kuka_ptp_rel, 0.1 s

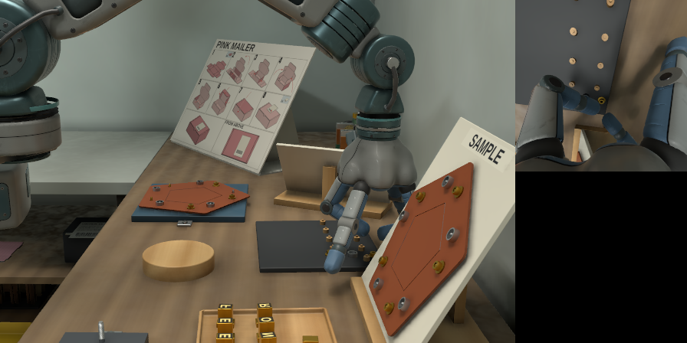R joints 56 -38 52 78 0 50 42, 599 -284 24, 0 0 -100, 50 -87 0, 12, tips 0 -16 127, 124 0 138, 0 16 127, -124 0 139. Torso joints 578. Base. Camera 81 -976 358, 42 87 -26, 90 -44 0

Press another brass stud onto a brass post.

PTP_REL {A1 0.21, A2 -0.36, A3 1.07, A4 -0.50, A5 0.04, A6 -0.56, A7 0.11}
GRIP(12.5)
